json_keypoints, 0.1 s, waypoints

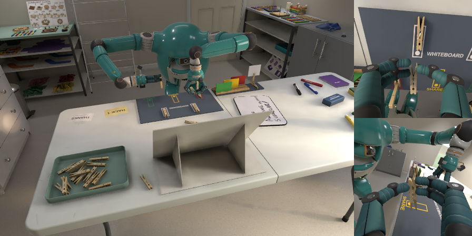R 426 -88 871, -35 94 0, 88 33 35, 9, tips 0 -14 129, 12 11 130, -12 11 130. L 507 114 811, 1 0 -100, 34 -94 0, 9, tips 0 15 129, 12 -12 130, -12 -12 130. Base. Camera 1675 150 1451, -82 -10 -57, -10 99 -3
{"right": {"points": [467.4, -200.2, 871.1, 412.9, -92.5, 866.2, 438.2, -83.1, 876.3], "thumb": [0.0, -14.4, 129.2], "index": [11.5, 11.5, 130.3], "middle": [-11.5, 11.5, 130.1]}, "left": {"points": [506.5, 113.5, 930.7, 512.3, 100.0, 810.7, 502.3, 127.5, 810.7], "thumb": [0.0, 14.7, 128.9], "index": [11.5, -11.7, 130.2], "middle": [-11.5, -11.6, 130.3]}, "base": [0.0, 0.0, 0.000]}

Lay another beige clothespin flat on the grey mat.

{"right": {"points": [453.9, -157.7, 865.4, 403.2, -48.5, 861.4, 420.7, -42.0, 868.7], "thumb": [0.0, 2.4, 118.1], "index": [11.5, -3.4, 120.3], "middle": [-11.5, -3.3, 121.2]}, "left": {"points": [506.8, 53.7, 926.3, 511.5, 44.3, 806.3, 504.4, 63.0, 806.2], "thumb": [0.0, 1.9, 122.1], "index": [11.5, -0.7, 124.3], "middle": [-11.5, -0.6, 125.1]}, "base": [0.1, -0.7, 0.000]}
